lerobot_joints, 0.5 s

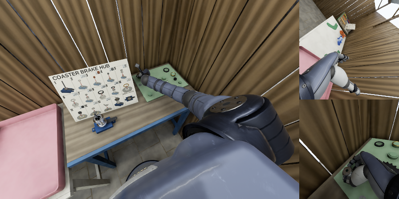R joints 32 32 -38 65 -13 -45 135, 712 -386 899, 74 21 -64, 28 -96 1, 18, tips 16 23 124, 16 68 125, 6 43 73, -10 40 65, -21 39 58. L joints 28 16 24 143 -5 -95 114, 476 444 1338, 100 1 7, -2 -92 40, 96, tips 15 12 123, 21 -106 124, 4 -106 125, -13 -107 122, -28 -104 102. Torso joints 817. Base. Head -36 55. Camera 109 -43 1518, 47 -34 -82, -59 -80 0
{"right_j1.pos": 31.7, "right_j2.pos": 32.1, "right_j3.pos": -37.6, "right_j4.pos": 64.9, "right_j5.pos": -12.7, "right_j6.pos": -44.6, "right_j7.pos": 135.0, "right_grip.pos": 19, "right_thumb_x.pos": 15.8, "right_thumb_y.pos": 23.0, "right_thumb_z.pos": 124.2, "right_index_x.pos": 15.7, "right_index_y.pos": 68.1, "right_index_z.pos": 124.9, "right_middle_x.pos": 6.2, "right_middle_y.pos": 43.5, "right_middle_z.pos": 72.7, "right_ring_x.pos": -10.1, "right_ring_y.pos": 40.3, "right_ring_z.pos": 64.6, "right_little_x.pos": -21.3, "right_little_y.pos": 39.4, "right_little_z.pos": 58.5, "left_j1.pos": 27.6, "left_j2.pos": 16.0, "left_j3.pos": 24.5, "left_j4.pos": 142.8, "left_j5.pos": -5.3, "left_j6.pos": -95.1, "left_j7.pos": 113.8, "left_grip.pos": 100, "left_thumb_x.pos": 15.0, "left_thumb_y.pos": 12.0, "left_thumb_z.pos": 123.1, "left_index_x.pos": 21.1, "left_index_y.pos": -105.7, "left_index_z.pos": 124.2, "left_middle_x.pos": 4.0, "left_middle_y.pos": -106.2, "left_middle_z.pos": 125.3, "left_ring_x.pos": -12.6, "left_ring_y.pos": -106.9, "left_ring_z.pos": 121.5, "left_little_x.pos": -28.2, "left_little_y.pos": -104.4, "left_little_z.pos": 102.2, "t1.pos": 817.4, "forward.pos": 0.0, "left.pos": 0.0, "turn_left.pos": 0.0, "pan.pos": -36.4, "tilt.pos": 54.6}

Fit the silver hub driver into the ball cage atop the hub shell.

{"right_j1.pos": 31.3, "right_j2.pos": 35.8, "right_j3.pos": -38.5, "right_j4.pos": 73.1, "right_j5.pos": -9.1, "right_j6.pos": -49.9, "right_j7.pos": 133.6, "right_grip.pos": 3, "right_thumb_x.pos": 15.9, "right_thumb_y.pos": 32.4, "right_thumb_z.pos": 122.5, "right_index_x.pos": 16.5, "right_index_y.pos": 61.1, "right_index_z.pos": 123.1, "right_middle_x.pos": 6.2, "right_middle_y.pos": 43.5, "right_middle_z.pos": 67.5, "right_ring_x.pos": -10.1, "right_ring_y.pos": 40.2, "right_ring_z.pos": 60.3, "right_little_x.pos": -20.5, "right_little_y.pos": 39.5, "right_little_z.pos": 54.9, "left_j1.pos": 27.6, "left_j2.pos": 16.0, "left_j3.pos": 24.6, "left_j4.pos": 142.9, "left_j5.pos": -5.1, "left_j6.pos": -95.2, "left_j7.pos": 113.7, "left_grip.pos": 100, "left_thumb_x.pos": 15.0, "left_thumb_y.pos": 12.0, "left_thumb_z.pos": 123.1, "left_index_x.pos": 21.1, "left_index_y.pos": -105.6, "left_index_z.pos": 124.2, "left_middle_x.pos": 4.0, "left_middle_y.pos": -106.2, "left_middle_z.pos": 125.3, "left_ring_x.pos": -12.6, "left_ring_y.pos": -106.9, "left_ring_z.pos": 121.5, "left_little_x.pos": -28.2, "left_little_y.pos": -104.4, "left_little_z.pos": 102.2, "t1.pos": 817.3, "forward.pos": -0.1, "left.pos": 0.0, "turn_left.pos": 0.0, "pan.pos": -36.3, "tilt.pos": 54.6}
